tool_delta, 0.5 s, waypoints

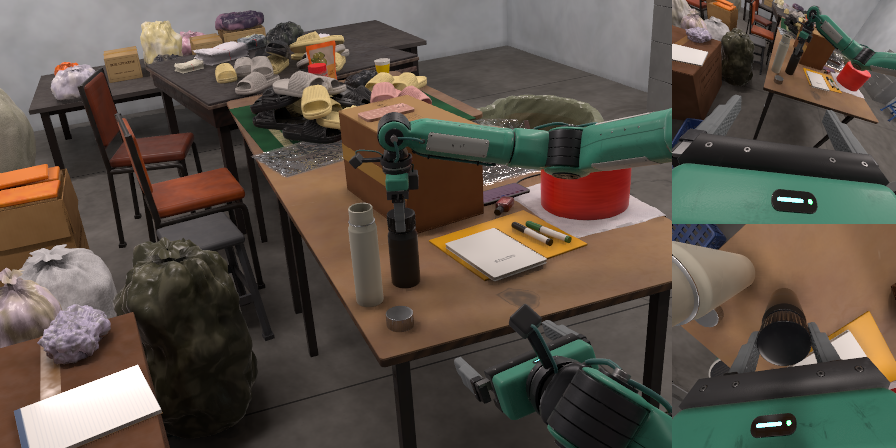R 69 707 1507, 0 100 0, 10 0 99, 62. L 151 541 749, -21 26 94, 95 -17 26, 110. Camera 870, -5 42 91, 99 11 0

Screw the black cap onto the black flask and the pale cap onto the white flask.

R498500508500500620491 L469545644504494507500
